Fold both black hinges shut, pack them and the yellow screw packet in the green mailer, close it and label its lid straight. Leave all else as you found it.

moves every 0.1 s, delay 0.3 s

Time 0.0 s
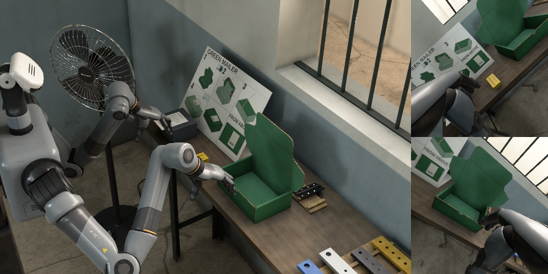C538 R506811589500600500591500542096t517487622i529606624m506607625r482607621e446814514 L456816670501600500409501458096t517513622i529394623m506393625r482393621e381840659

hold
R500497500 L500497500
R500490500e500491500 L500490500e501491500
R500482500e500482500 L500482500e500482500
R499476500e501478500 L499477500e501478500
R499476500e502479501 L499477500e502479500
R500478500e501480501 L500478500e501479500
R501483500e499480499 L500482500e498480500
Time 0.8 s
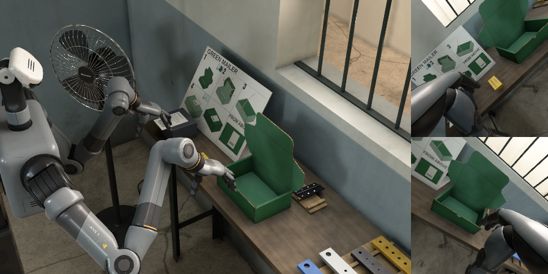C538 R506805589500600500591500542096t517487622i529606624m506607625r482607621e447810514 L456810670501600500409501458096t517513622i529394623m506393625r482393621e382836659

R500490500e497485498 L500489500e494485500
hold
hold
hold
hold
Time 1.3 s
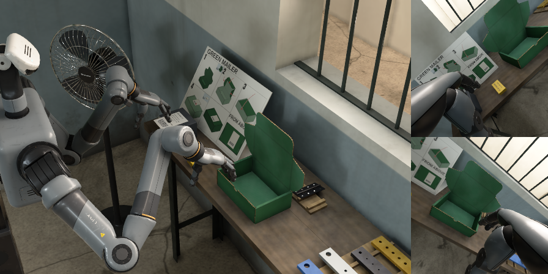C538 R506796589500600500591500542096t517487622i529606623m506607625r482607621e447799514 L456801670501600500409501458096t517513622i529394623m506393625r482393621e382825659

hold
B501500498
B506500489
B513500476
R502501499 B520499462
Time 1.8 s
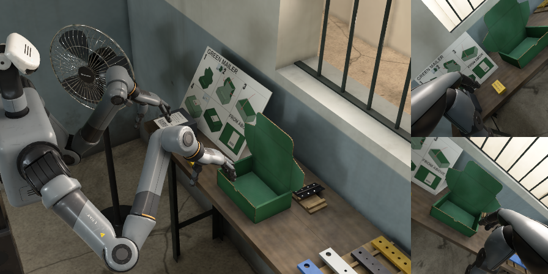C538 R506796589500600500591500542096t517487622i529606623m506607625r482607621e446799514 L456801670501600500409501458096t517513622i529394623m506393625r482393621e381825659

L504501499 B526499451
B531498443
R501500499 B536498436
R500500499 B539497430
B540497427
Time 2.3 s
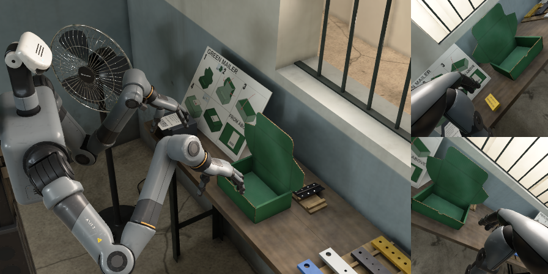C538 R514796573500600500595500530096t517487622i529606623m506607625r482607621e445799508 L474801660501600500405501470096t517513622i529394623m506393625r482393621e396825659

L501500499 B541497426
B541497428
B539497431
B535498437
B531498446
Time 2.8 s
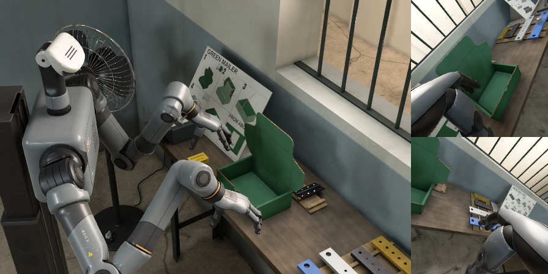C538 R523796537500600500600500503096t517487622i529606623m506607625r482607621e440799493 L510801631501600500400501497096t517513622i529394623m506393625r482393621e433825652

B526499454
R499499501 B519499465
B512499477
R499498502 L498499502 B506499490
L498499503
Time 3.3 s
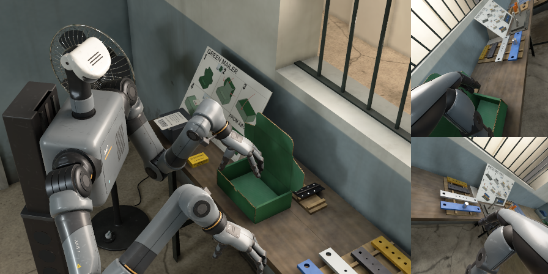C538 R524796507500600500598500481096t517487622i529606623m506607625r482607621e432799482 L531801602501600500402501519096t517513622i529394623m506393625r482393621e463825638

R499499502
hold
hold
hold
L502513502499492499500t500496501i500504501m500504500r500505500e495504515 B500500500
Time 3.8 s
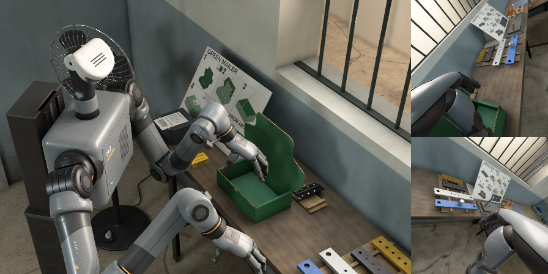C538 R524796504500600500598500479096t517487622i529606623m506607625r482607621e431799481 L533801599501600500402501522096t517513622i529394623m506393625r482393621e467825635

L504525507498485498500t500491502i499509501m500510500r501510500e491507530
L505526515498483498500t500489501i499511501m500512500r501512500e492506536
L504522522498482499500t500488501i499512500m500512500r501512500e494503536
L502520525499482500500t500489500i499512500m500512500r501512500e492502531
L500518525500483500500t500489500i499512500m500512500r501512500e487503520
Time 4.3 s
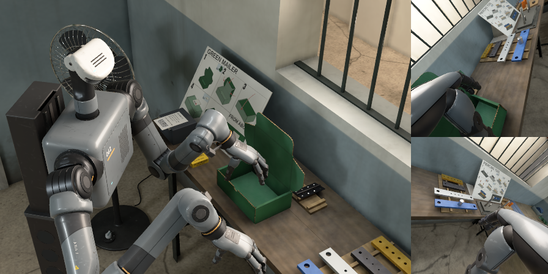C538 R524796504500600500598500479096t517487622i529606623m506607625r482607621e431799481 L535808601503600499400503507090t517507623i528401625m506400625r483400621e465827642

L495517525500483500500t500489500i499512500m500512500r501512500e482505512
L490518524500483500500t500489500i499512500m500512500r501512500
L485517522501483501500t500490500i499512500m500512500r501512500
L482516520501483502500t500490500i499507500m500511500r501510500
L481513521501483503500t500491500i499505500m500505500r500505500
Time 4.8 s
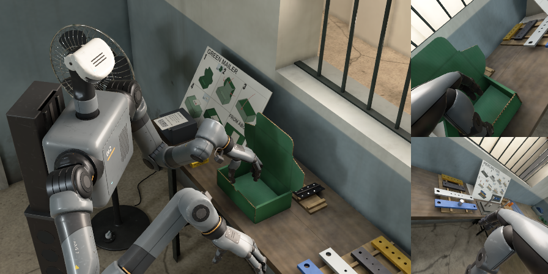C538 R524796504500600500598500479096t517487622i529606623m506607625r482607621e431799481 L534819615504600498404503473055t517490624i527419625m506418625r484419621e459829656

L483510521501484503500t500501500i500502500m500501500r500503500
L490506513501490502500t500493498i499508498m500503499
L496502504t500498500i500502500m500502500
Lt500493499i500503500m500502500
Lt501485497i499507499m500504499
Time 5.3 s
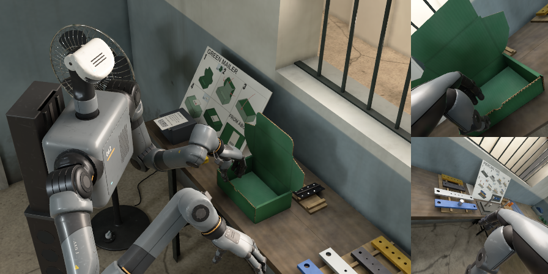C538 R524796504500600500598500479096t517487622i529606623m506607625r482607621e431799481 L525826626501600499416500445034t517480624i526430625m506429625r485430621e447831658

L500502500t500498500i500501500m500503500r500503500
L499512500t500499501i500502500m500504500r500505500
L498522501t500501500i500501500m500501500r501508500
L499529501t501487497i499508498m500503499
L499529500t500498500i500503500m500504500
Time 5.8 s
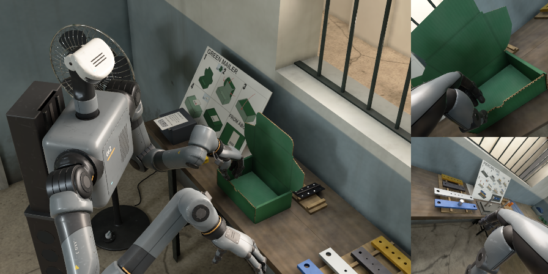C538 R524796504500600500598500479096t517487622i529606623m506607625r482607621e431799481 L525827626500600500417500445018t517469622i525436624m506434624r486432621e446831658

L499518500t499500502i500502501r500505500
Lt499508502i500500502m500503501r500505500
Li500503501m500504501r500505500
Li500505500m500504500r501506500
Li499506500m500505500r500506500
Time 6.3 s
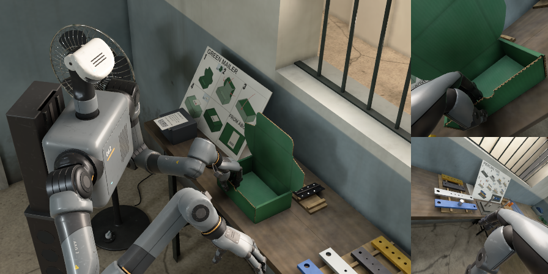C538 R524796504500600500598500479096t517487622i529606623m506607625r482607621e431799481 L524839627500600500417500445012t517467623i525440624m506438624r486440621e438832661

Li499506499m500506499
Lm500505500
Lt500498500m500503500
Lt501486497i499507498m500502499
L500500499500501500500t503474492i499513495m500505497
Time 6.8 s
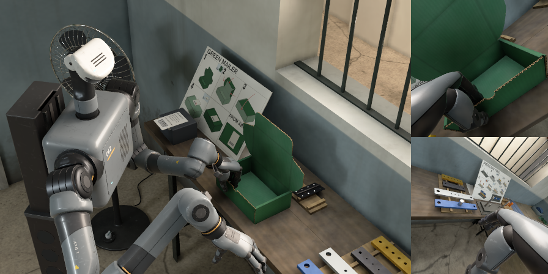C538 R524796504500600500598500479096t517487622i529606623m506607625r482607621e431799481 L524839627500600500417500445009t517471623i524447625m506445624r487448621e438832661

L498500495500507500500t504469487i499517492m500508495
L496499491500514500500i499517491r500506497
L496499490500518500500i498520491m500507497r500505498e498497515
L497500489500518500500m500507497e499496516
L497500489499518501500i498521490
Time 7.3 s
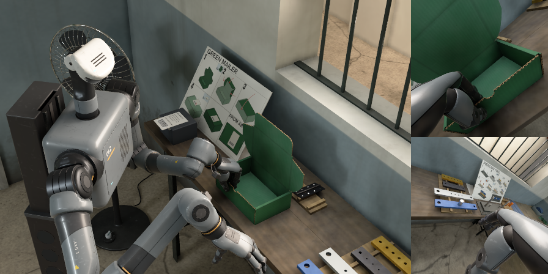C538 R524796504500600500598500479096t517487622i529606623m506607625r482607621e431799481 L524839625500600500413500451000t517463622i524449624m506449623r487449621e438832662

L497500490499518501500t503473488r500502499
L498500489500518500500
L499500489500518500500
L500500489499518500500
L501500489499518500500
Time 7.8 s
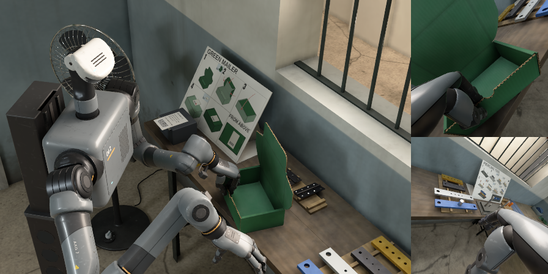C538 R524796504500600500598500479096t517487622i529606623m506607625r482607621e431799481 L522839619500600500401500484000t517464622i524450625m506450623r487451620e437830669

L501500488500518500500
L503500487500518500500
L507500487500518500500
L510500489500518501500
L514500491499518501500
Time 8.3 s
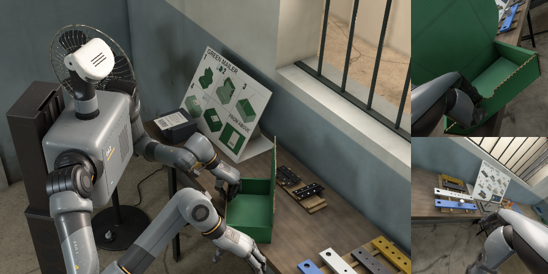C538 R524796504500600500598500479096t517487622i529606623m506607625r482607621e431799481 L522839613500600500402500518000t517464623i524450625m506450623r487451620e439828675

L519500493499518500500
L521501493500518500500
L523501493500518500500
L524501493499518500500i498521489m500505497r500501500
L525501492499518500500
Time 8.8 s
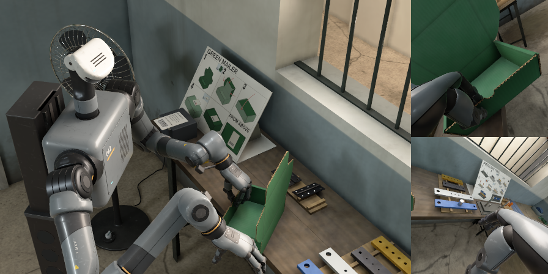C538 R524796504500600500598500479096t517487622i529606623m506607625r482607621e431799481 L530839607500600500414500551000t517464623i524450625m506450623r487451620e448825677

L526501491500518500500
L525501491500517500500
L524501490500516500500
L522500490499515500500
L519500491499513500500
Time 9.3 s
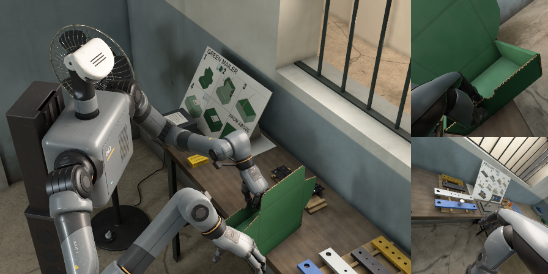C538 R524796504500600500598500479096t517487622i529606623m506607625r482607621e431799481 L543839602500600501437499577000t517464623i524450624m506450623r487451621e464820678

L516500493500511500500t503479492i499516493m500504498
L509500496500506500500t501493498i500505498m500501500r500501500
Lt500501500i500499500m500499500r500499500
Lt500501500i500498500r500498500
Lt500501500i500498500m500498500r500497500
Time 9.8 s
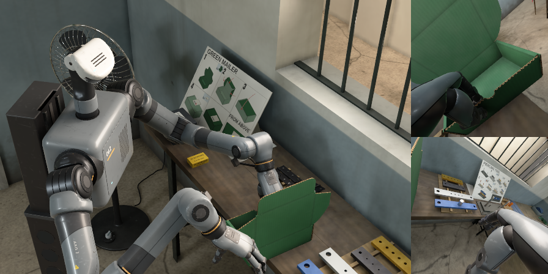C538 R524796504500600500598500479096t517487622i529606623m506607625r482607621e431799481 L554839598499600501458499591000t517464623i524450625m506450623r487451621e478814674

Lt500502500i500498500m500497500r500497500
Lt500505500i501493500m500492500r499493500
Lt500512500i501485501m500488501r499487500
Lt500509500i501485500m500487501r499490500
Lt500504500i501490500r499491500
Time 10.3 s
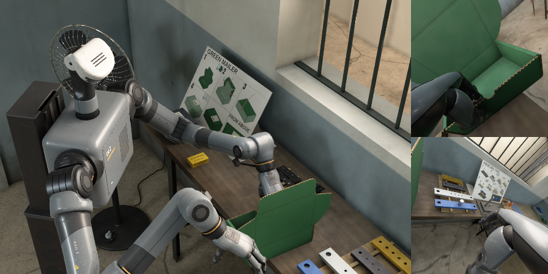C538 R524796504500600500598500479096t517487622i529606623m506607625r482607621e431799481 L554839598500600500458500591004t517467623i524447625m506447623r487448621e479814673

Lt500499500m500495500r499494500
hold
hold
hold
L500498500
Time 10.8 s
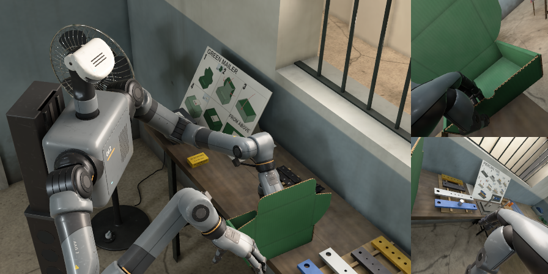C538 R524796504500600500598500479096t517487622i529606623m506607625r482607621e431799481 L554839598500600500458500591027t517475623i525432625m506433624r486433621e478814673

L500489500500497500500
L500478500500494500500
L500469500500492500500
L503466502500492500500t500503501i500497500m500497501r500497500
L516474512499494500500t500508501i501491500m500491501r499491500
L531486524498496501500t500514500i501486500m500486500r499488500
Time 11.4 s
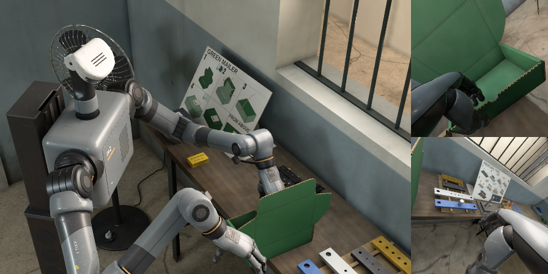C538 R524796504500600500598500479096t517487622i529606623m506607625r482607621e431799481 L554834597500600500454500589026t517475623i525432625m506432624r486432621e479814673

L538498530498496501500t500517500i502483500m500484500r499483500
L538504532498496501500t500519500i502483500m500482500r499484501
L536507532499497500500t500519500i502483500m500482500r498483500
L535510531500497499500t500516499i501486500m500481499r499485500
L536512530501497499500t500514497i501489499m500485499r499487499
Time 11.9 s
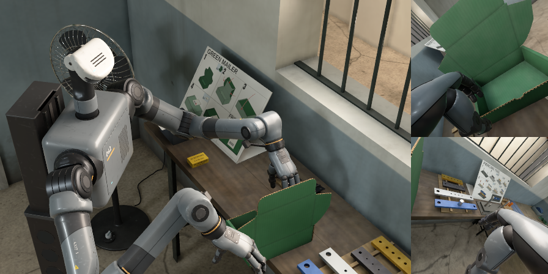C538 R524796504500600500598500479096t517487622i529606623m506607625r482607621e431799481 L565824606499600498444501583052t517487624i527419625m506419625r484420621e485808674

L537514528501496499500t500509498i501493499r499492500
L537518525502496499500i501495499m500496500r499494500
L535520520503497499500r500496500
L521512511
L506504503
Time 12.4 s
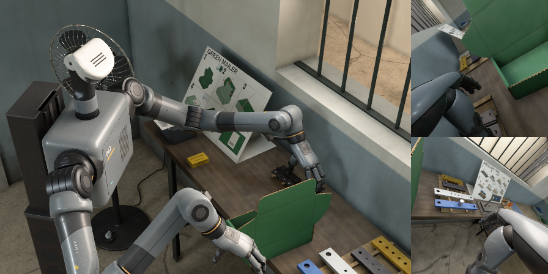C538 R524796504500600500598500479096t517487622i529606623m506607625r482607621e431799481 L586829623499600497439501579096t517511622i529397624m506394624r482397621e492802673

Li500498499
hold
hold
Lm500507500r500501500
Lm500533495r502520501
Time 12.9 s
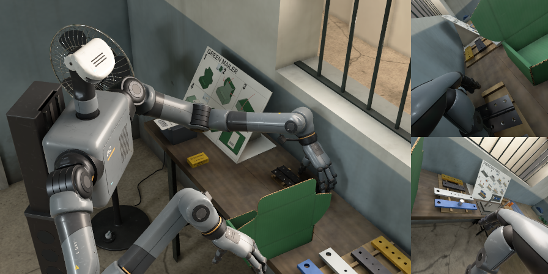C538 R524796504500600500598500479096t517487622i529606623m506607625r482607621e431799481 L595835629499600500437500578096t517513622i529396624m506393624r482393621e497798669

Li500497499m500556474r504551487
Lm500553458r505563458
Lm500530460r503544448
Lm500510477r501517460
Lm500503491r500503485
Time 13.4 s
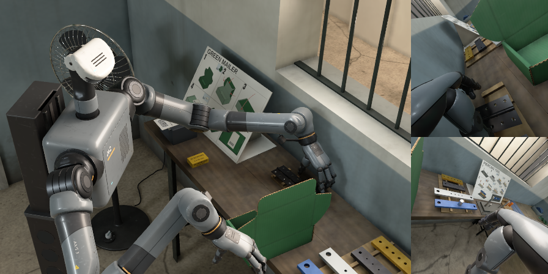C538 R524796504500600500598500479096t517487622i529606623m506607625r482607621e431799481 L595835628499600500437500578085t517513622i529398625m506425619r484416621e496798669

Lm500501494r500500494
Lt501497501i500502501m500500496
L500501500t500492502i499508501
L500502499t500489502i499511501
L500503499t500489501i499511499
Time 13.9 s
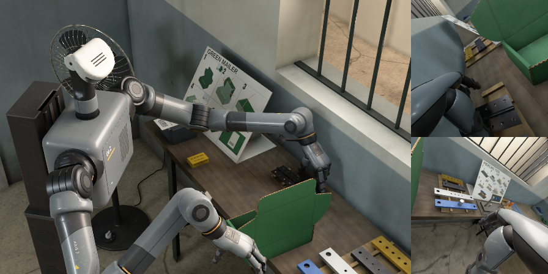C538 R524796504500600500598500479096t517487622i529606623m506607625r482607621e431799481 L595835628499600500437500578070t517513622i529397624m506457577r487461570e496798669

L500503499t500489498i499509495
L500503499t500490493i499510489
L500503500500501499500t500489487i499512485
L500503500t500489486i499510488
L500503499t500489490i500503494
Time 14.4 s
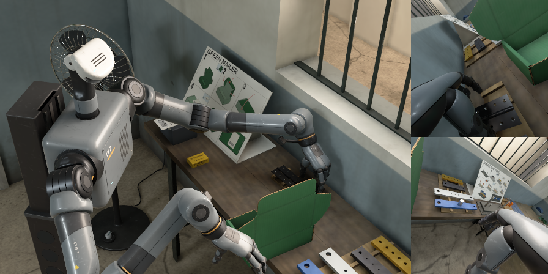C538 R524796504500600500598500479096t517487622i529606623m506607625r482607621e431799481 L595836628499600500437500578049t517499624i527411624m506456575r487460567e496798669

L500503499t500496495i500503498
L500503499t500497498
L499503500i500502499
L499503500t501494499i500505499m500500498r500500498
L500503499500501500500t500499500i500501500m500500499r500500499
